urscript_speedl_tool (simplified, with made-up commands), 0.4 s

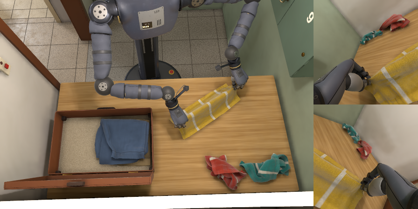R 111 1290 381, 5 100 -8, 55 -10 -83, 0, tips 16 39 125, 21 50 126, 5 51 126, -13 47 121, -28 49 109. L 427 1290 590, 6 99 -8, -55 10 83, 0, tips 16 -40 125, 22 -53 126, 3 -49 126, -12 -46 122, -28 -49 109. Base. Camera 1402, -2 94 35, 100 2 0

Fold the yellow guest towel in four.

right: speedl(in_tool([0.024, 0.093, -0.036, -0.11, 0.00, 0.00]), a=5)
right: rq_move(255)
right: set_thumb([0.000, 0.000, 0.000])
right: set_index([0.000, 0.000, 0.000])
right: set_middle([0.000, 0.000, 0.000])
right: set_ring([0.000, 0.000, 0.000])
right: set_little([0.000, 0.000, 0.000])
left: speedl(in_tool([-0.025, -0.094, -0.036, 0.10, 0.00, 0.00]), a=5)
left: rq_move(255)
left: set_thumb([0.000, 0.000, 0.000])
left: set_index([0.000, 0.000, 0.000])
left: set_middle([0.000, 0.000, 0.000])
left: set_ring([0.000, 0.000, 0.000])
left: set_little([0.000, 0.000, 0.000])
set_base([0.000, 0.000, 0.000])
